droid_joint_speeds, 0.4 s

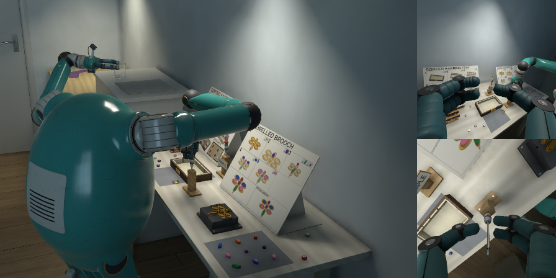R joints 90 42 -73 106 -92 89 63, 411 -52 149, 1 0 -100, -95 -31 -1, 21, tips 0 -20 129, 12 18 131, -12 18 131. L joints 35 61 30 80 -56 88 -131, 471 410 436, 47 -88 -8, -88 -47 11, 21, tips 0 20 129, 12 -18 130, -12 -18 130. Torso joints 483. Base. Camera -928 -1116 846, 76 56 -34, 60 -80 2

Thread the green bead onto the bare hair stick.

[0.19, 0.30, 0.24, 0.19, 0.21, 0.15, -0.03, 0.84, 0.000, 0.000, 0.000, 0.000, 0.000, 0.000, 0.000, 0.000, 0.000, 0.00, 0.00, 0.00, 0.01, 0.00, 0.00, 0.00, 0.84, 0.000, 0.000, 0.000, 0.000, 0.000, 0.000, 0.000, 0.000, 0.000, 0.000, 0.000, 0.000, 0.000]
